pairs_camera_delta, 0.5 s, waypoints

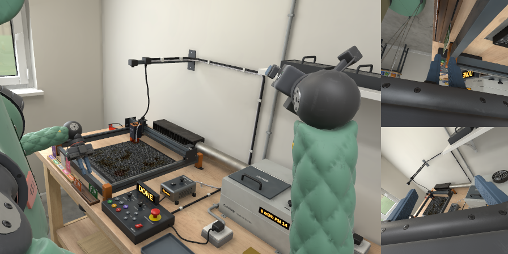R 223 -89 625, 12 -24 96, 86 50 2, 110. L -468 201 1310, 40 90 -20, 73 -18 66, 15. Base. Camera 790, 8 -93 -35

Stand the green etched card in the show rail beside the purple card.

R: position x=+0 y=+0 z=+0 rotation rx=+0.1 ry=+0.0 rz=+0.0 | L: position x=+2 y=+63 z=+13 rotation rx=-8.9 ry=+2.2 rz=-8.0 | base forward=+0 left=+0 turn_left=+0.0
